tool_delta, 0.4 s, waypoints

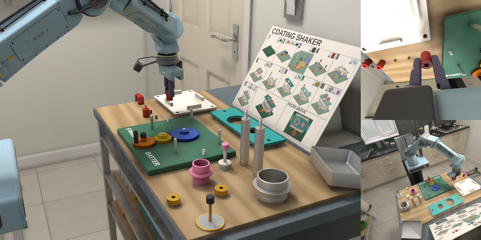R -47 407 1242, 0 100 0, 40 0 -91, 20. Camera 1367, -1 38 93, 100 2 0

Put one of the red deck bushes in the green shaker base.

R523580483500501501480
